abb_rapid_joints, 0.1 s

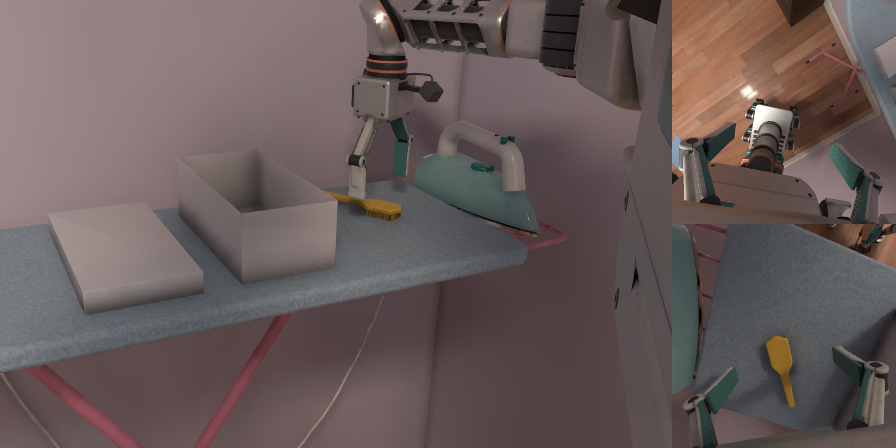R joints 74 80 -74 50 -126 107 -51, 415 -837 931, -1 0 -100, 22 97 0, 144. L joints 132 4 -84 90 -89 119 -129, 340 -48 1271, 0 0 -100, 0 -100 0, 144. Torso joints 310. Camera 174 248 1281, 26 -90 -35, -96 -29 4
T_ROB_R: MoveAbsJ [73.5,80.1,-73.8,50.2,-125.8,106.8,-51.3], vmax, fine, tool0;
T_ROB_R: g_MoveTo 144.0;
T_ROB_L: MoveAbsJ [132.1,4.2,-84.1,90.4,-88.6,119.4,-129.3], vmax, fine, tool0;
T_ROB_L: g_MoveTo 144.0;
Set_torso [310.4];

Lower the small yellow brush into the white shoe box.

T_ROB_R: MoveAbsJ [73.0,80.2,-73.8,50.4,-125.2,106.2,-50.9], vmax, fine, tool0;
